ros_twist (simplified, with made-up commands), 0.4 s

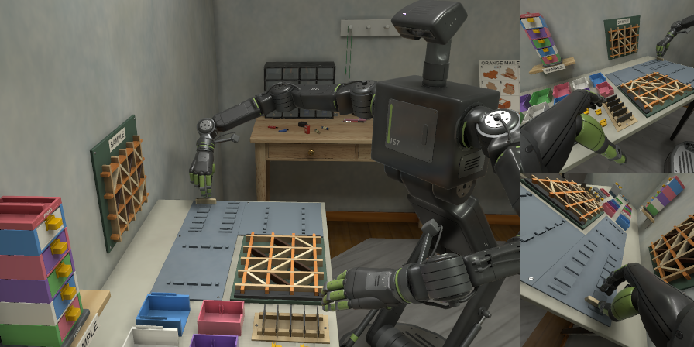R 455 -533 49, 5 5 -100, 63 78 7, 15, tips 15 31 124, 24 62 125, 7 62 125, -10 40 66, -21 39 59. L 534 270 146, -26 -46 -85, -70 70 -16, 96, tips 15 12 123, 21 -106 124, 4 -106 125, -13 -107 122, -28 -104 102. Base. Camera 1103 816 731, -50 -78 -38, -84 54 -2

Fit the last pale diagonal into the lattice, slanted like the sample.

right_twist: {linear: {x: -0.001, y: -0.017, z: -0.010}, angular: {x: 0.02, y: 0.00, z: 0.04}}
right_gripper: {position: 0.016}
right_thumb: {thumb_x: 0.000, thumb_y: 0.000, thumb_z: 0.000}
right_index: {index_x: 0.000, index_y: 0.000, index_z: 0.000}
right_middle: {middle_x: 0.000, middle_y: 0.000, middle_z: 0.000}
right_ring: {ring_x: 0.000, ring_y: 0.000, ring_z: 0.000}
right_little: {little_x: 0.000, little_y: 0.000, little_z: 0.000}
left_twist: {linear: {x: 0.000, y: 0.000, z: 0.000}, angular: {x: 0.00, y: 0.00, z: 0.00}}
left_gripper: {position: 0.096}
left_thumb: {thumb_x: 0.000, thumb_y: 0.000, thumb_z: 0.000}
left_index: {index_x: 0.000, index_y: 0.000, index_z: 0.000}
left_middle: {middle_x: 0.000, middle_y: 0.000, middle_z: 0.000}
left_ring: {ring_x: 0.000, ring_y: 0.000, ring_z: 0.000}
left_little: {little_x: 0.000, little_y: 0.000, little_z: 0.000}
cmd_vel: {linear: {x: 0.000, y: 0.000}, angular: {z: 0.000}}
